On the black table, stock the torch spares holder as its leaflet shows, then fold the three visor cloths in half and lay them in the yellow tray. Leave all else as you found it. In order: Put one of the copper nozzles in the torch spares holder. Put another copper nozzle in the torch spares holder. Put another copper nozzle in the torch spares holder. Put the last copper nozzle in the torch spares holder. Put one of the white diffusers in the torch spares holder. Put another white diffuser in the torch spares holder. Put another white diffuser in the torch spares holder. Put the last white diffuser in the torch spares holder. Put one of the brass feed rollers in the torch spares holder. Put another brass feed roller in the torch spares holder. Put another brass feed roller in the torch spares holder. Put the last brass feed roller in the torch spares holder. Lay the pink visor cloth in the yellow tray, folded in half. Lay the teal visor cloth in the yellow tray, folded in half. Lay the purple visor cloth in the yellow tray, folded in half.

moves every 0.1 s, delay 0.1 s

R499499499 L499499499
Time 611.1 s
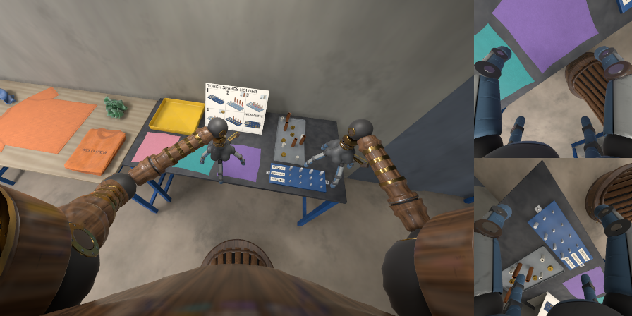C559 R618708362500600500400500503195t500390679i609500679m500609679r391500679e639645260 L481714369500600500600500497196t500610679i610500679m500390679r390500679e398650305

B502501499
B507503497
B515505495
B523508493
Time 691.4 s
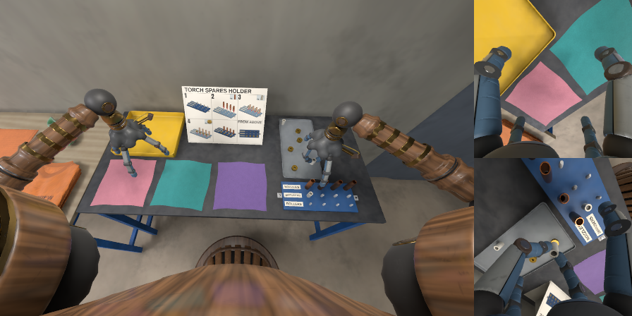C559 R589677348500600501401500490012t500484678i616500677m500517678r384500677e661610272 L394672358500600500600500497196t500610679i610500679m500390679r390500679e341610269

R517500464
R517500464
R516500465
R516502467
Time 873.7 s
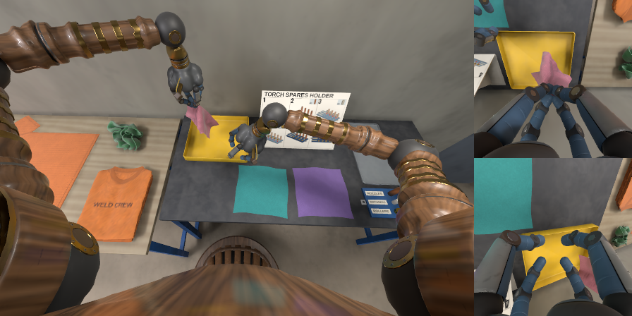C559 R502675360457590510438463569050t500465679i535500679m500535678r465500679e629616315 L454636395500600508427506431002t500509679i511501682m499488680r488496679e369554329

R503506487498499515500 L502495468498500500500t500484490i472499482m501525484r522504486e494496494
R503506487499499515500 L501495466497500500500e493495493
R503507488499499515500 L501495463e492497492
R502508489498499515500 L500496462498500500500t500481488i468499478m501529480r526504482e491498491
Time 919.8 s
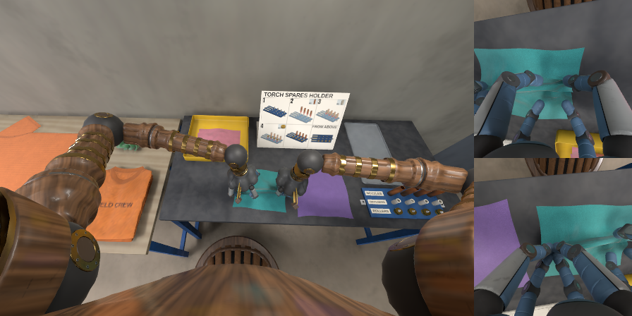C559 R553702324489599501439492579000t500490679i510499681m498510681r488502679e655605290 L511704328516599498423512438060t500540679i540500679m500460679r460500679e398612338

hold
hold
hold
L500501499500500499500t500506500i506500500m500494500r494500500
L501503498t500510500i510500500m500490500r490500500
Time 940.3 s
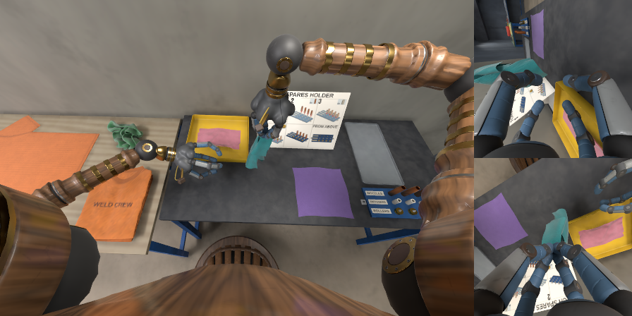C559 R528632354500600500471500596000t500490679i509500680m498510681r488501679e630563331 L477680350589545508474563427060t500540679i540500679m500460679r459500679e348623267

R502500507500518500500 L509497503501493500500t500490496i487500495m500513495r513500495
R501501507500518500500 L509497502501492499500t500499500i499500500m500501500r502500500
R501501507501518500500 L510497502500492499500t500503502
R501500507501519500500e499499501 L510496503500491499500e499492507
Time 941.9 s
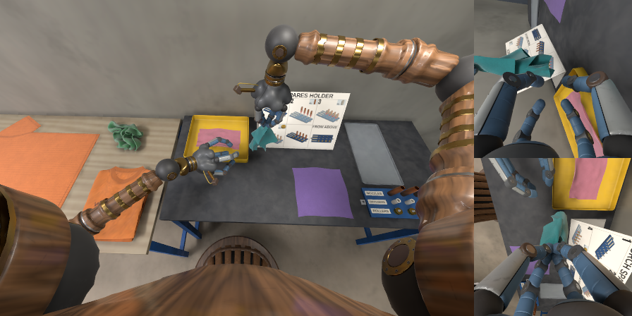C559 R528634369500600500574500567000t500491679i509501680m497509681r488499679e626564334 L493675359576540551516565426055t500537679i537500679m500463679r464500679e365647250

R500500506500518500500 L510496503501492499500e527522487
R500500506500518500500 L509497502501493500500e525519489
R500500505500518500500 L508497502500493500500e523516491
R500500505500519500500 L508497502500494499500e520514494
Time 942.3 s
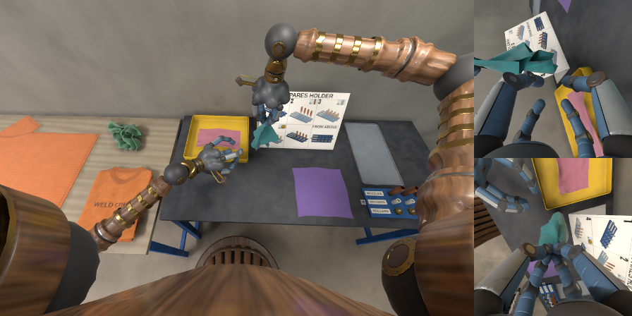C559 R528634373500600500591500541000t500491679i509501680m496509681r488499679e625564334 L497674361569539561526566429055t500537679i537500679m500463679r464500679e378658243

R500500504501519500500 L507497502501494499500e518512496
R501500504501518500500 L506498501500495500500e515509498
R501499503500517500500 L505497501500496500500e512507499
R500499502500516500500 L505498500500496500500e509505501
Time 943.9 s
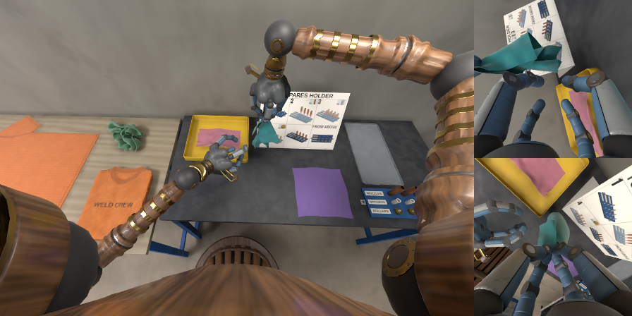C559 R528635376500600500600500494000t500491679i509502680m496509681r488499679e624564335 L501673363562537569535566433055t500537679i537500679m500463679r464500679e385662242

hold
hold
hold
hold
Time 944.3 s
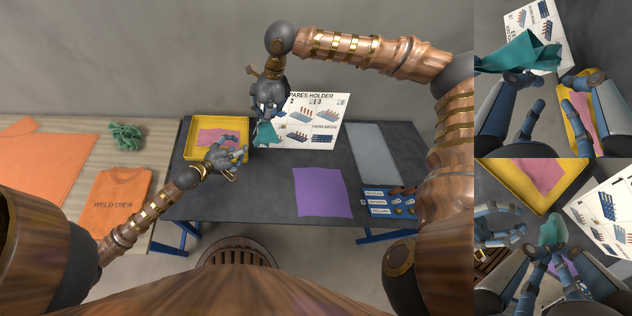C559 R528635376500600500600500494000t500491679i509502680m496509681r488499679e624564335 L501672363562537569535566433055t500537679i537500679m500463679r464500679e385662242

hold
hold
hold
hold
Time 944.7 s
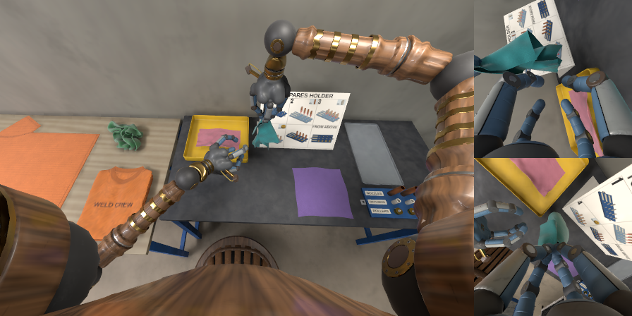C559 R528635376500600500600500494000t500491679i509502680m496509681r488499679e624564335 L501672363562537569535566433055t500537679i537500679m500463679r464500679e385662242

hold
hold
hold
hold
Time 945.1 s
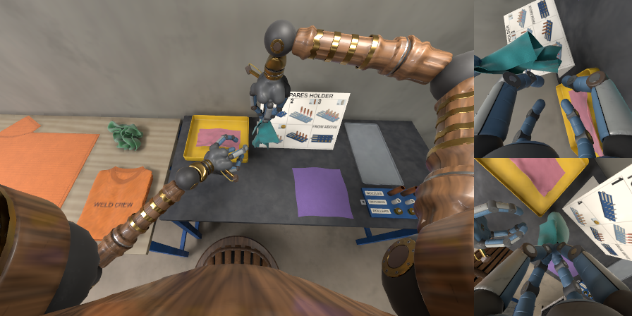C559 R528635376500600500600500494000t500491679i509502680m496509681r488499679e624564335 L501672363562537569535566433055t500537679i537500679m500463679r464500679e385662242

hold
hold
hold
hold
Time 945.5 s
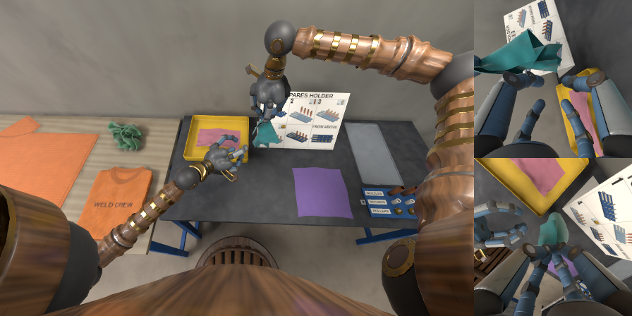C559 R528635376500600500600500494000t500491679i509502680m496509681r488499679e624564335 L501672363562537569535566433055t500537679i537500679m500463679r464500679e385662242

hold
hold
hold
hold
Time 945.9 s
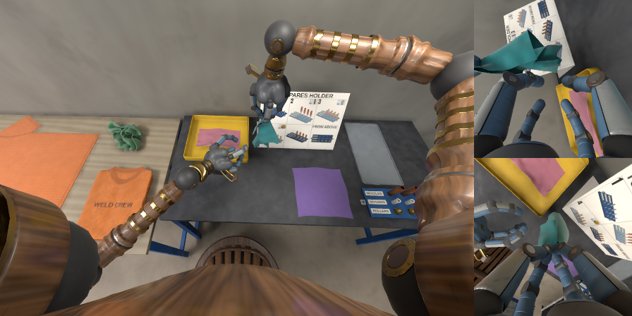C559 R528635376500600500600500494000t500491679i509502680m496509681r488499679e624564335 L501672363562537569535566433055t500537679i537500679m500463679r464500679e385662242

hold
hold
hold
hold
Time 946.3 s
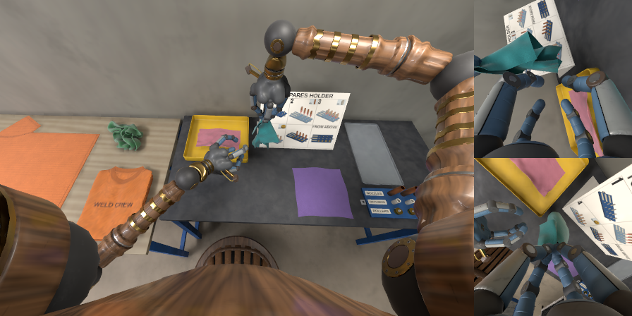C559 R528635376500600500600500494000t500491679i509502680m496509681r488499679e624564335 L501672363562537569535566433055t500537679i537500679m500463679r464500679e385662242

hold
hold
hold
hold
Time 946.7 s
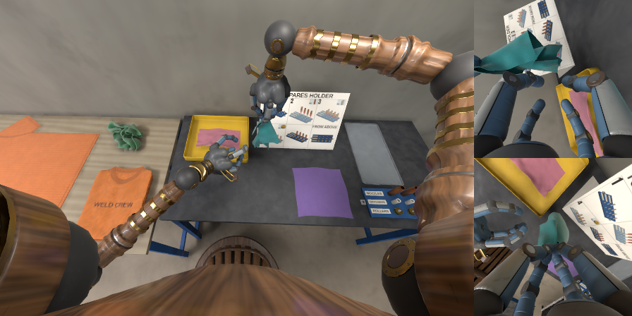C559 R528635376500600500600500494000t500491679i509502680m496509681r488499679e624564335 L501672363562537569535566433055t500537679i537500679m500463679r464500679e385662242

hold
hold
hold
L504500499501498500500e506504501
L509501499502497500500e512507500
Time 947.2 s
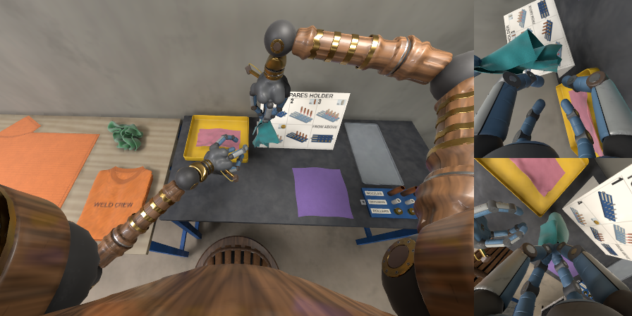C559 R528635376500600500600500494000t500491679i509502680m496509681r488499679e624564335 L502672363561537570536566434055t500537679i537500679m500463679r464500679e386663241

L516503500503495500500e520510498
L521504500504494499500e526513497
R500500499 L525504501505493499500e529514498
L525504501506493499500e525512504
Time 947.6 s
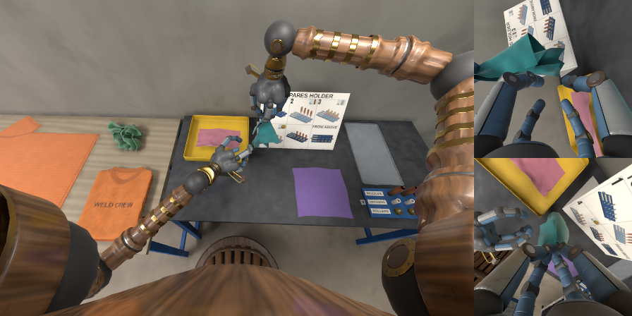C559 R528635376500600500600500494000t500491679i509502680m496509681r488499679e624564335 L508674364557534575540568439055t500537679i537500679m500463679r464500679e392666240

L523503501505494499500e518508510
L519503501503496499500e513506513
L515504503501498500500e509503515
L511504506e506502518
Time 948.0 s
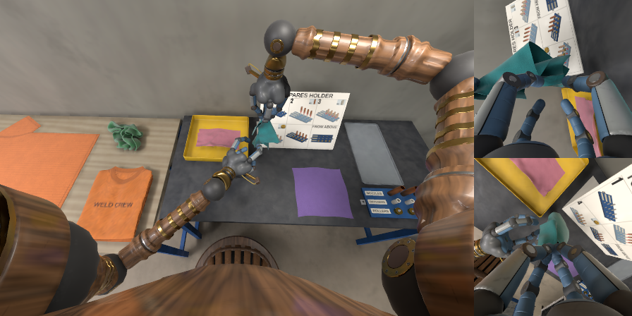C559 R528635376500600500600500494000t500491679i509502680m496509681r488499679e624564335 L518676366550527582546572448055t500537679i537500679m500463679r464500679e401670245

L509504510e506502519
L509505513e506502520
L508504514e505500520
R500499499 L506503513e504499519
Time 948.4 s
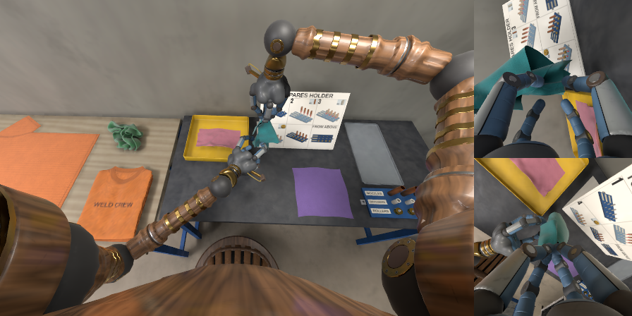C559 R528635376500600500600500494000t500491679i509502680m496509681r488499679e624564335 L522678370550528582546572448055t500537679i537500679m500463679r464500679e403671251

L504502510e503499515
L502502506e502500511
L500500503
L499499500
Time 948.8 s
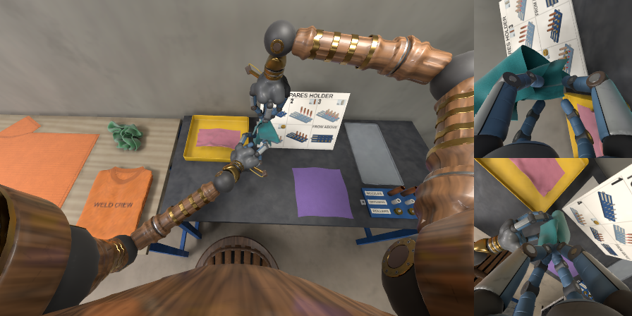C559 R528635376500600500600500494000t500491679i509502680m496509681r488499679e624564335 L524679375550528582546572447055t500537679i537500679m500463679r464500679e404671257

hold
hold
hold
hold
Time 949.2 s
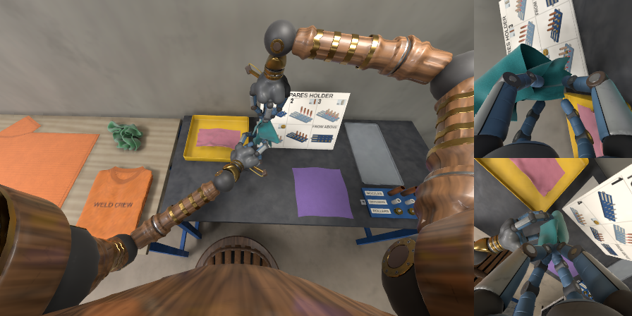C559 R528635376500600500600500494000t500491679i509502680m496509681r488499679e624564335 L524679375550528582546572448055t500537679i537500679m500463679r464500679e404670258

hold
L499499499
hold
hold
hold
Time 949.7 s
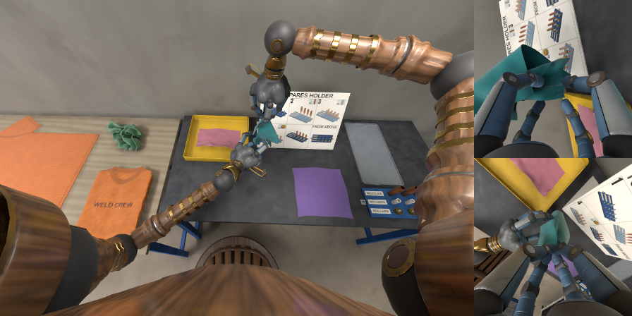C559 R528635376500600500600500494000t500491679i509502680m496509681r488499679e624564335 L524679375550528582546572447055t500537679i537500679m500463679r464500679e404670258

hold
hold
hold
hold
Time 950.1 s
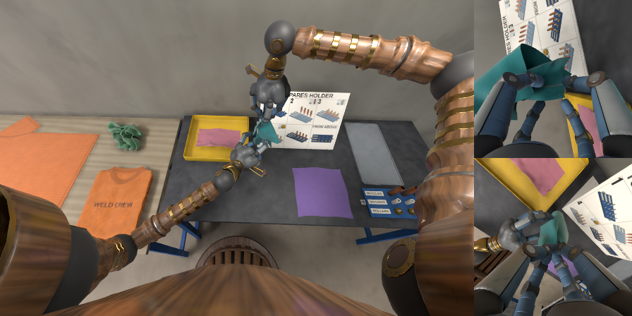C559 R528635376500600500600500494000t500491679i509502680m496509681r488499679e624564335 L524679375550528582546572447055t500537679i537500679m500463679r464500679e404670258

hold
hold
hold
hold
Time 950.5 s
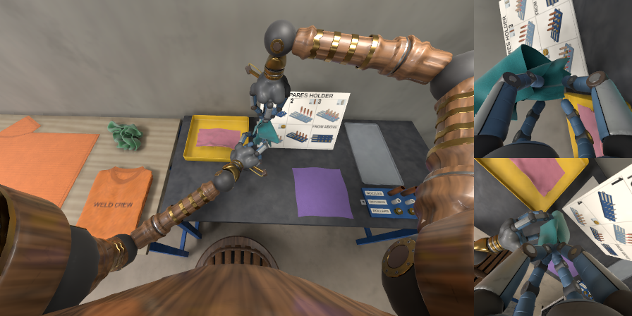C559 R528635376500600500600500494000t500491679i509502680m496509681r488499679e624564335 L524679375550528582546572447055t500537679i537500679m500463679r464500679e404670258

hold
hold
hold
hold
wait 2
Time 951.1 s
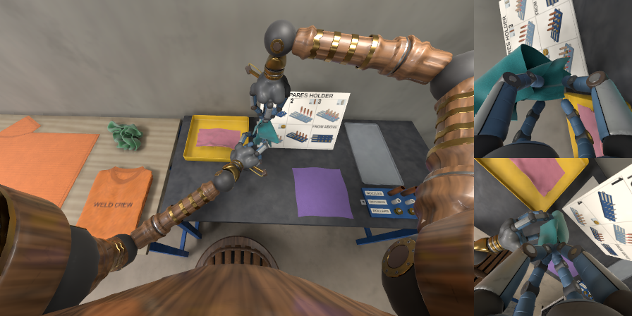C559 R528635376500600500600500494000t500491679i509502680m496509681r488499679e624564335 L524679375550528582546572447055t500537679i537500679m500463679r464500679e404670258

hold
hold
L497500501t500496500i497500500m500503500r503500500
L494501502t500494500i496500500m500505500r504500500
L493502503i495500500r504500500
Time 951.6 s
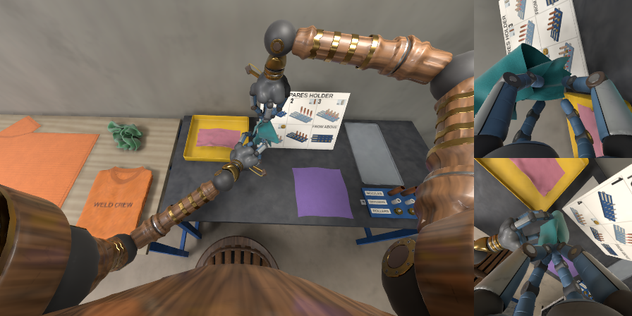C559 R528635376500600500600500494000t500491679i509502680m496509681r488499679e624564335 L523679376550528582546572448052t500535679i536500679m500464679r465500679e404670258

L494502503t500494500i495500500m500505500r504500500
L497501502i495500500m500505500r504500500
L500501501i495500500r505500500
L501500502t500493497i491500496m500509496r509500496
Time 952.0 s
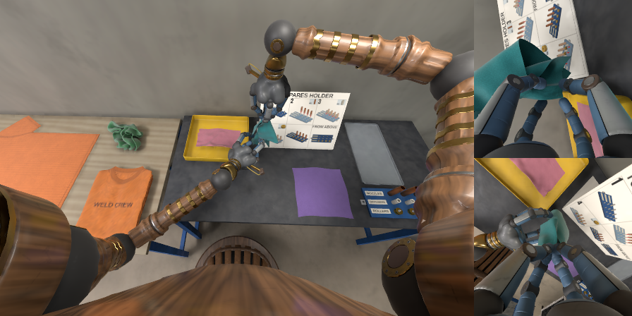C559 R528635376500600500600500494000t500491679i509502680m496509681r488499679e624564335 L522680378550528582546572447039t500529679i530500679m500470679r469500679e402670258

L501500502t500499500i498500500m500502500r501500500
L501500502r500500501
L501500501t500503501
hold
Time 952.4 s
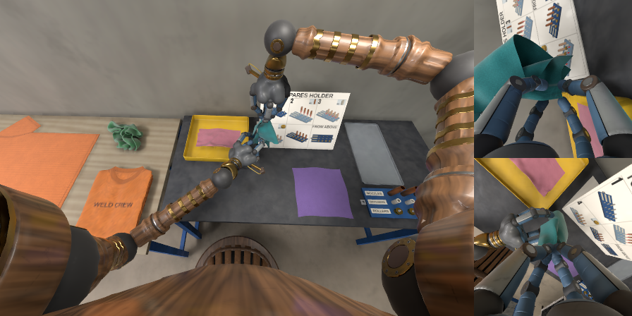C559 R528635376500600500600500494000t500491679i509502680m496509681r488499679e624564335 L522680379550528582546572448034t500527679i527500678m500473679r472500679e403670259

hold
L499499499
hold
hold
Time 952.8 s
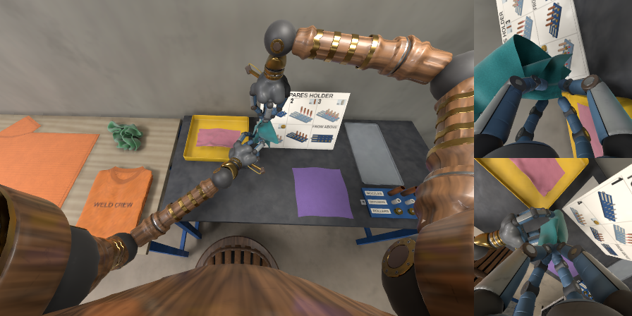C559 R528635376500600500600500494000t500491679i509502680m496509681r488499679e624564335 L522680379550528582546572448036t500528679i527500679m500473679r472500679e404670259

hold
hold
L501499503t500499500i499500500m500502500r502500500
L501498506t500495500i495500500m500505500r505500500
Lr505500500
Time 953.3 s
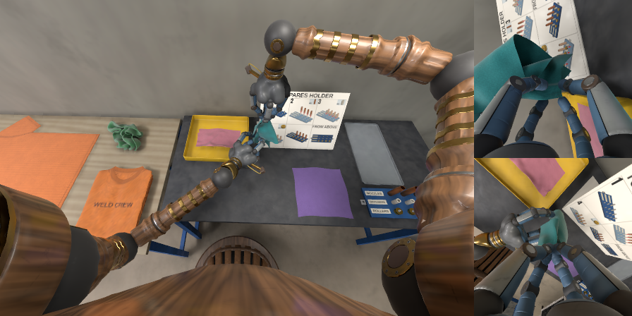C559 R528635376500600500600500494000t500491679i509502680m496509681r488499679e624564335 L522680380550528582546572448035t500528679i527500679m500473679r473500679e404670259

L500499500t500495500i495500500m500505500r506500500
Lt500495500i495500500m500505500r506500500
Li495500500m500505500r506500500
L499500499t500495500i495500500m500506500r506500500
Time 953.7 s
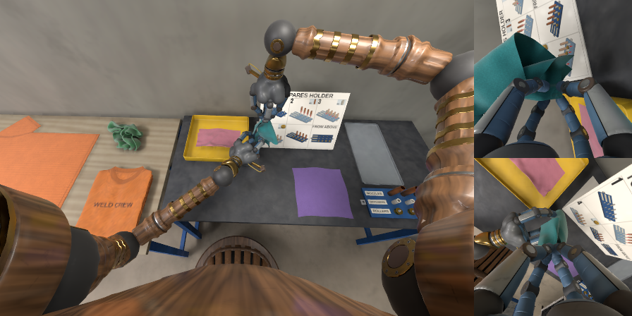C559 R528635376500600500600500494000t500491679i509502680m496509681r488499679e624564335 L523680381550528582546572447023t500521679i522500679m500479679r479500679e405671260

Lt500495500i495500500m500506500r506500500
Lt500495500i495500500m500506500r506500499
Lt500495500i494500499m500506499r507500499
Lt500495500i494500499m500506499r506500499
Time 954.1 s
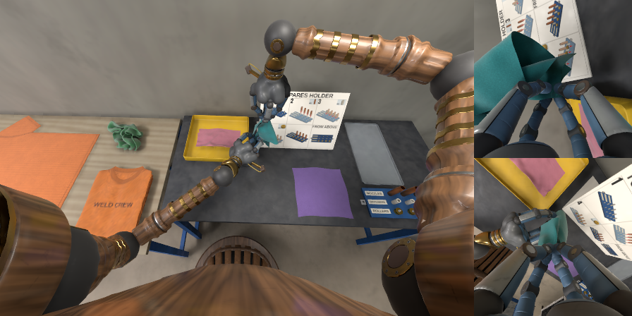C559 R528635376500600500600500494000t500491679i509502680m496509681r488499679e624564335 L523680381550528582546572447011t500515679i516500679m500485680r486500680e405670260

Lt500495499i494500499m500506499r507500499
Lt500494499i494499499m501507499r509500500
Lt500493499i493499499m501509500r504501498
Lt500492499i491499500m501509500r503501497
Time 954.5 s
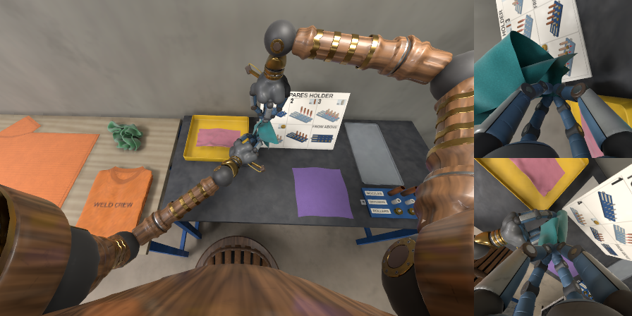C559 R528635376500600500600500494000t500491679i509502680m496509681r488499679e624564335 L523680381550528582546572447006t500513680i514501681m499488681r488499682e405670260

Lt500497498i490499500m501504497
Lt500485491i478498486m501525487r527502489
Lt500475483i463498471m501542474r544502477
Lt500467476i454498458m502553462r554502464
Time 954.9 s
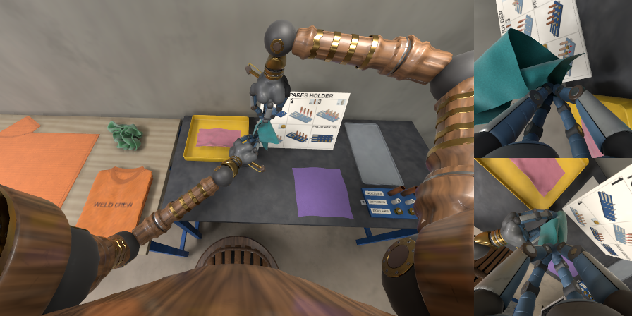C559 R528635376500600500600500494000t500491679i509502680m496509681r488499679e624564335 L523680381550528582546572448003t500511681i511502684m498488683r487498682e405670260

Li455497461m501553461r553502461
hold
Lm500552460
hold
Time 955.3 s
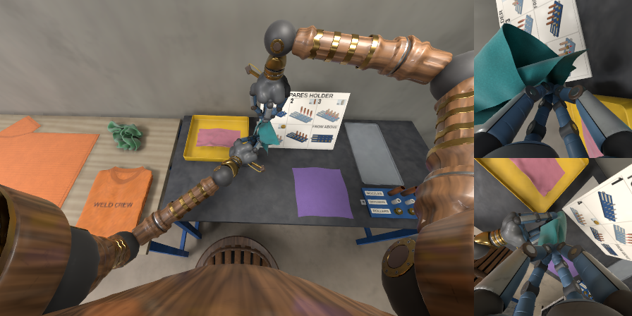C559 R528635376500600500600500494000t500491679i509502680m496509681r488499679e624564335 L523680381550528582546572447000t500510680i512503682m500490684r490498684e405670260

hold
hold
hold
hold
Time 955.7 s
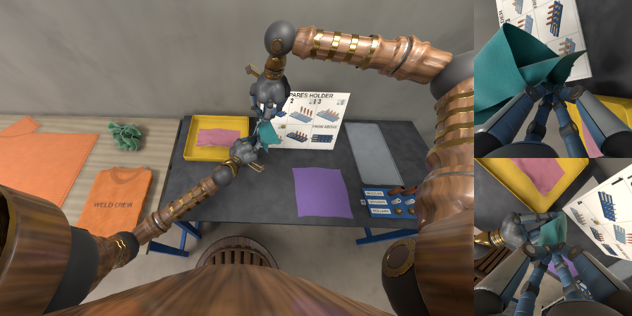C559 R528635376500600500600500494000t500491679i509502680m496509681r488499679e624564335 L523680381550528582546572447000t500510680i512503682m500490684r490498684e405670260

hold
hold
hold
hold
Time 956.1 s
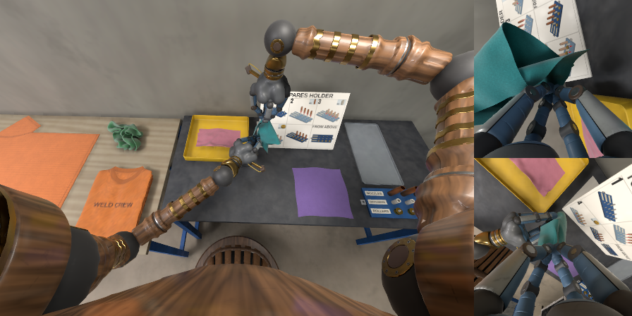C559 R528635376500600500600500494000t500491679i509502680m496509681r488499679e624564335 L523680381550528582546572447000t500510680i512503682m500490684r490498684e405670260

hold
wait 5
R500499499500497500500 L497498499499502501500
R501499499500494500500 L495497499498504502500
R500499499500491500500 L491496500498505503500
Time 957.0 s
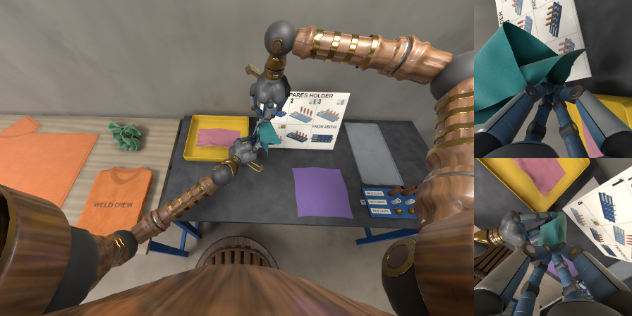C559 R528635376500600500600500497000t500491679i509502680m496509681r488499679e624564335 L522680381552529581544572446000t500510680i512503682m500490684r490498684e403670261

R500499499501489500500 L488495500497507503500
R499499498501486500500 L486493500496509504500
R499499498500485500500 L485491500496510505500
R498500499500484500500 L483490500495510505500
